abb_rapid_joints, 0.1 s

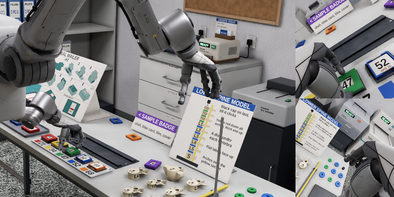R joints 4 139 -22 137 71 -19 68, 487 -427 400, 0 0 -100, 100 0 0, 104, tips 9 -10 133, 25 112 135, 7 113 135, -11 113 131. L joints 9 45 -56 125 -3 -72 75, 460 189 23, 2 -9 -100, -100 -4 -1, 25, tips 15 -20 122, 17 -75 123, 7 -48 68, -11 -46 60. Torso joints 811. Base. Camera -470 -1332 782, 62 73 -29, 77 -64 5
T_ROB_R: MoveAbsJ [3.8,138.8,-22.0,137.5,71.1,-19.3,67.9], vmax, fine, tool0;
T_ROB_R: g_MoveTo 103.7;
T_ROB_R: Set_thumb [8.8,-9.9,133.1];
T_ROB_R: Set_index [24.9,112.2,134.9];
T_ROB_R: Set_middle [6.5,112.7,135.3];
T_ROB_R: Set_ring [-11.4,113.1,131.3];
T_ROB_L: MoveAbsJ [8.9,45.3,-56.3,125.2,-3.4,-71.7,75.2], vmax, fine, tool0;
T_ROB_L: g_MoveTo 25.0;
T_ROB_L: Set_thumb [14.8,-20.3,121.6];
T_ROB_L: Set_index [17.4,-74.7,122.9];
T_ROB_L: Set_middle [6.8,-48.2,68.0];
T_ROB_L: Set_ring [-10.9,-46.3,60.5];
Set_torso [811.5];
Set_base [0.0,0.0,0.0];

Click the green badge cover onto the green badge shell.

T_ROB_R: MoveAbsJ [4.3,139.1,-22.4,137.6,71.2,-19.1,67.8], vmax, fine, tool0;
T_ROB_L: MoveAbsJ [8.9,45.6,-56.0,126.3,-3.1,-72.6,75.0], vmax, fine, tool0;
T_ROB_L: g_MoveTo 9.4;
T_ROB_L: Set_thumb [15.8,-36.4,119.2];
T_ROB_L: Set_index [18.8,-61.4,118.8];
T_ROB_L: Set_middle [6.8,-48.4,68.3];
T_ROB_L: Set_ring [-10.9,-46.4,61.1];
